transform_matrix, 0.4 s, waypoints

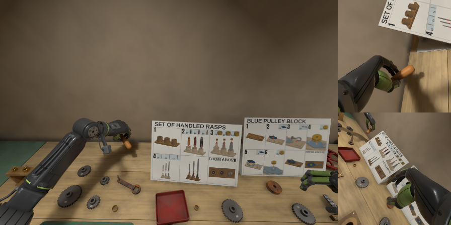R 271 -420 255, 22 13 -97, 84 48 25, 48, tips 15 16 124, 24 78 125, 6 79 125, -10 41 65, -21 39 60. L 592 224 169, 34 13 -93, -64 76 -13, 16, tips 15 -31 124, 24 -63 126, 6 -61 126, -10 -43 56, -22 -41 51. Base. Camera 110 -2 657, 82 -1 -57, -2 -100 0
right matrix: -0.499 0.840 0.215 0.271 0.867 0.483 0.125 -0.420 0.001 0.249 -0.968 0.255; gripper: 0.048; thumb: 0.015 0.016 0.124; index: 0.024 0.078 0.125; middle: 0.006 0.079 0.125; ring: -0.010 0.041 0.065; little: -0.021 0.039 0.060
left matrix: -0.690 -0.637 0.343 0.592 -0.636 0.760 0.131 0.224 -0.344 -0.128 -0.930 0.169; gripper: 0.016; thumb: 0.015 -0.031 0.124; index: 0.024 -0.063 0.126; middle: 0.006 -0.061 0.126; ring: -0.010 -0.043 0.056; little: -0.022 -0.041 0.051
base: 0.000 0.000 0.000

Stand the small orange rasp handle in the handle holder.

right matrix: -0.498 0.840 0.215 0.271 0.867 0.483 0.125 -0.420 0.001 0.249 -0.969 0.256; little: -0.021 0.039 0.059
left matrix: -0.645 -0.509 0.570 0.553 -0.512 0.841 0.172 0.179 -0.567 -0.182 -0.803 0.242; gripper: 0.001; thumb: 0.017 -0.047 0.119; index: 0.022 -0.054 0.123; middle: 0.006 -0.052 0.122; ring: -0.010 -0.043 0.055; little: -0.021 -0.041 0.051
